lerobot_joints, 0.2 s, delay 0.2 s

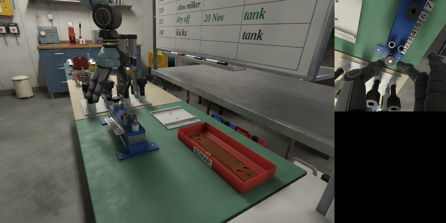R joints -41 66 -39 106 73 38 124, 669 117 144, 0 1 -100, -98 -19 0, 32, tips 0 -28 175, 30 105 172, 0 27 178, -30 102 174. Torso joints 749. Base. Camera 386 -614 380, 56 73 -40, 80 -60 1
{"j1.pos": -41.4, "j2.pos": 66.4, "j3.pos": -39.4, "j4.pos": 106.2, "j5.pos": 72.8, "j6.pos": 37.8, "j7.pos": 124.1, "grip.pos": 21, "thumb_x.pos": 0.0, "thumb_y.pos": -28.5, "thumb_z.pos": 175.3, "index_x.pos": 30.3, "index_y.pos": 104.8, "index_z.pos": 171.7, "middle_x.pos": 0.0, "middle_y.pos": 27.3, "middle_z.pos": 177.6, "ring_x.pos": -30.3, "ring_y.pos": 102.3, "ring_z.pos": 173.9, "t1.pos": 748.9, "forward.pos": 0.0, "left.pos": 0.0, "turn_left.pos": 0.0}

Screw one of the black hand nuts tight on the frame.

{"j1.pos": -37.8, "j2.pos": 63.8, "j3.pos": -34.1, "j4.pos": 106.4, "j5.pos": 67.4, "j6.pos": 32.9, "j7.pos": 87.0, "grip.pos": 32, "thumb_x.pos": 0.0, "thumb_y.pos": -36.2, "thumb_z.pos": 176.0, "index_x.pos": 30.3, "index_y.pos": 123.1, "index_z.pos": 158.0, "middle_x.pos": 0.0, "middle_y.pos": 34.2, "middle_z.pos": 178.3, "ring_x.pos": -30.3, "ring_y.pos": 120.4, "ring_z.pos": 161.0, "t1.pos": 748.9, "forward.pos": -0.1, "left.pos": 0.0, "turn_left.pos": 0.0}
